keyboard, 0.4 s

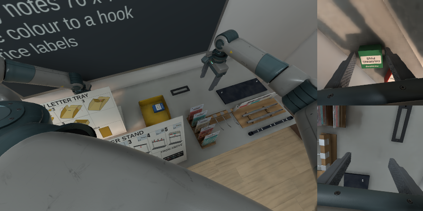R 279 601 500, 1 100 0, -32 1 95, 90. L -459 758 459, -19 97 14, -17 10 -98, 68. Base. Head 23 60. Camera 781, 0 87 50, 100 0 0

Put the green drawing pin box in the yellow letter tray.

L> x24
